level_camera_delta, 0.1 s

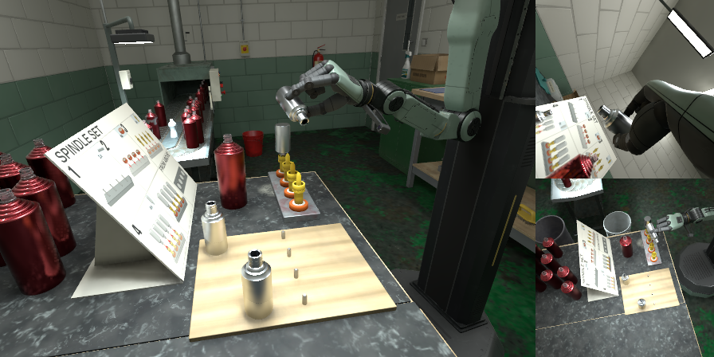R 57 125 686, -94 34 -7, -25 -81 -53, 22, tips 19 27 148, 20 82 150, 8 54 76, -13 52 67. Base. Camera 391, -2 41 91, 100 4 0

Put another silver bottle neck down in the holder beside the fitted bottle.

R498502517525514499485t503529492i504473491m500500500r500500500 B500500500
